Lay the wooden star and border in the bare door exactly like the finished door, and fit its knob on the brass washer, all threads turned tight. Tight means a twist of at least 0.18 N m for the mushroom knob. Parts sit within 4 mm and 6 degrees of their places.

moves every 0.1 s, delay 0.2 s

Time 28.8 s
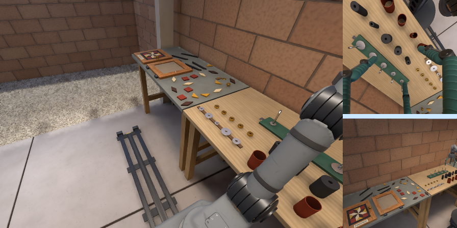C541 R622590331501600500411501453128e581552309 E472541

hold
R500498500
R500494500e500494500
R500488500e500487500
R500482500e500481500
R500477500e500479500
R501472500e499477499
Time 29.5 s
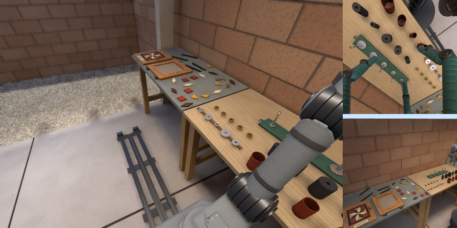C541 R622590331501600500411501453128e581553309 E472541

R501472500e498477498
R500474500e499477499
R500476500e499478500
R501475501e499478500
R501476501e500478500
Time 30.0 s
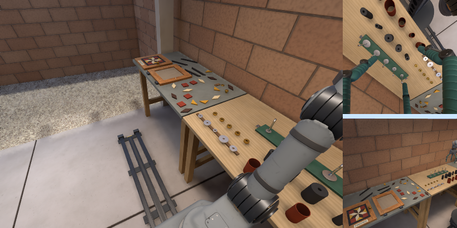C541 R622589331502600501411503454128e580552309 E472541

R501477500e500478500
R501476500e500478500
R500475501e499477500
R500476501e500478500
R501477500e500478500
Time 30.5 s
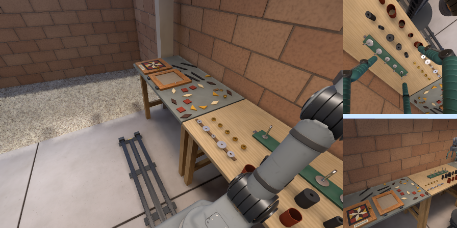C541 R622589331502600501411502454128e580553309 E472541

R501476500e500478499
R501476500e500478500
R500480500e501479501
R500487501e501484502
R501494501e500492501
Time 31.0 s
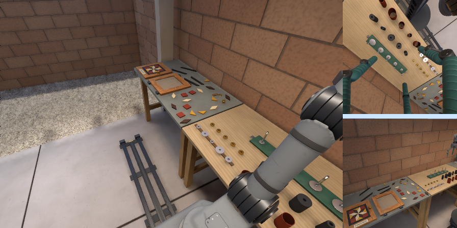C541 R622589331502600501411502454128e581553309 E472541

hold
hold
hold
B501500499
B503500497
B505500495
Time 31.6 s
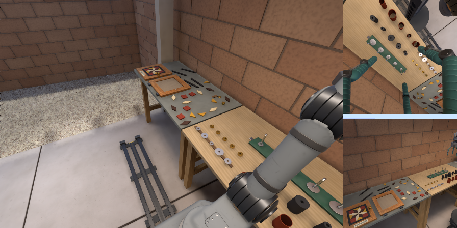C541 R622591332501600500411501454128e581552309 E472541

R499500500 B508500493
B511500491
B514500488
B516500485
B519501483
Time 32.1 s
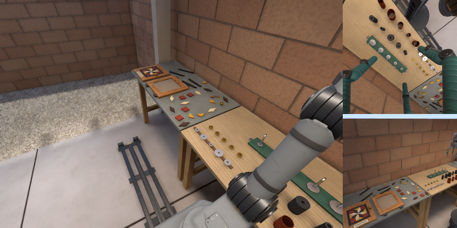C541 R622591331501600500411501454128e581552309 E472541

B522501481
B525501479
B528502477
B530503475
B533503472
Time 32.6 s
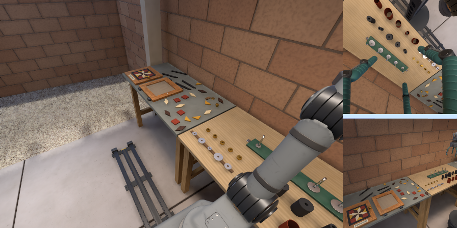C541 R622591331501600500411501454128e581552308 E472541

B536504470
B539506469
B542507467
B545508465
R500500501 B547510464
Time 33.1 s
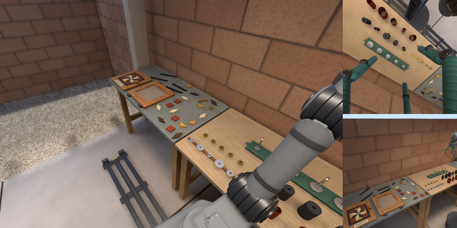C541 R622591331501600500411501454128e581552308 E472541

B550513462
B552515460
B555517459
B557519458
B559522456
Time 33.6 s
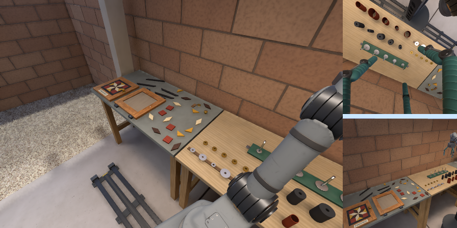C541 R622590331501600500411501454128e582552308 E472541

B560525455
B561527454
B562531453
B562534453
B562536452
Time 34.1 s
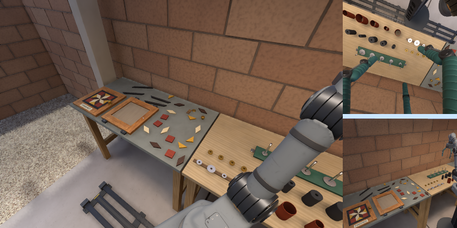C541 R622591331501600500411501454128e583552308 E472541

B562540451
B562543451
B561545451
B559548451
B558550450
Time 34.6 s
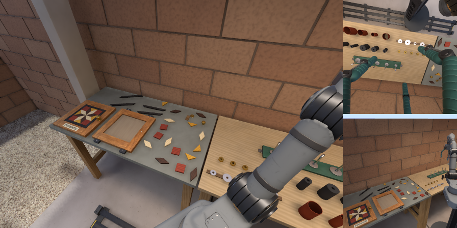C541 R622591331501600500411501454128e584552308 E472541

B556552450
B554555449
B552556450
B549557451
B545559451
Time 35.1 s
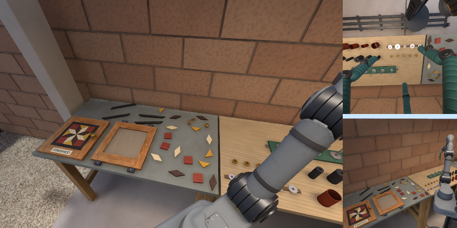C541 R622591331501600500411501454128e584552309 E472541

B542559452
B540559453
B537559453
B534559453
B530558454
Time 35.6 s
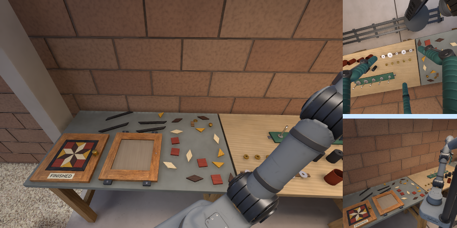C541 R622591331501600500411501454128e584552310 E472541

B527557456
B525555458
B522554459
B518552460
B516549461
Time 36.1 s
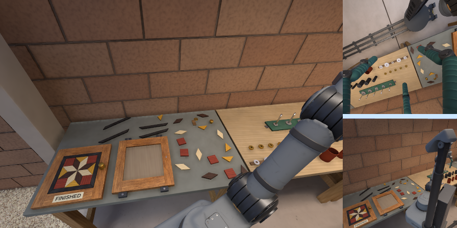C541 R622591331501600500411501454128e583552310 E472541

B514546463
B512545464
B510543466
B508540468
B507536470
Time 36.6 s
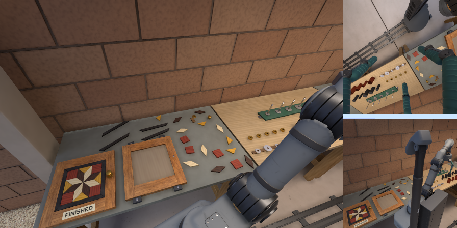C541 R622591331501600500411501454128e582552310 E472541

B506533472
B504531473
B503529475
B502526478
B502523481
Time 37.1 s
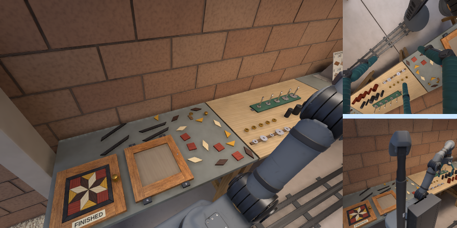C541 R622591331501600500411501454128e582552310 E472541

B502519483
B500515485
B500507487
B501501489
B500499491
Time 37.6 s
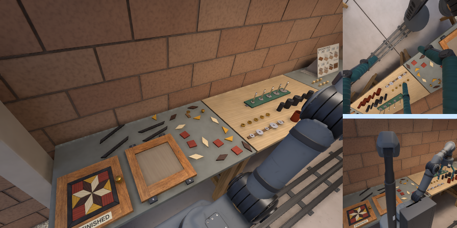C541 R622590331501600500411501454128e581552309 E472541

B499500494
B500500496
hold
hold
hold
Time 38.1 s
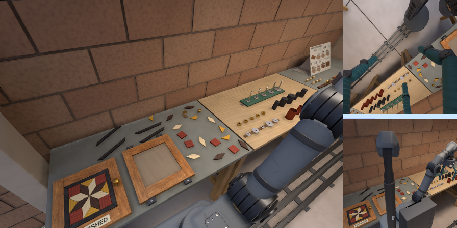C541 R622590332501600500411501454128e581552310 E472541

hold
hold
hold
hold
hold
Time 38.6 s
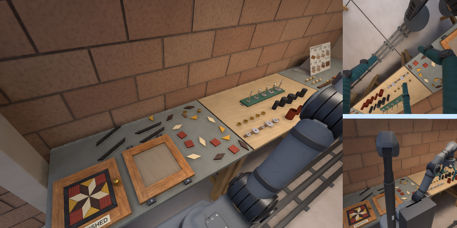C541 R622590331501600500411501454128e581552309 E472541

hold
E510506
E532521
E557537
E569544
E559537
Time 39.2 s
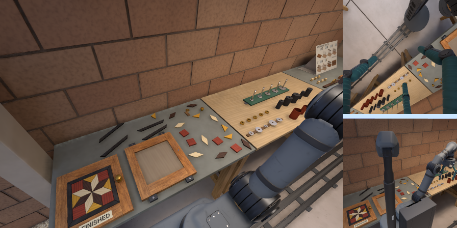C542 R626590326501600500410501457128e584552306 E475542

hold
hold
hold
hold
hold
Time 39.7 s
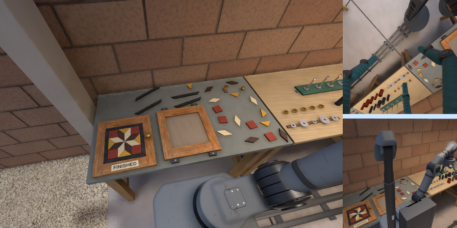C552 R647586291501600500402501482128e601548282 E490552

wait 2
R495500504500500500460
R489500508500500500460
R480499513500500500460
R473499517500500500460
R465500523500500500460
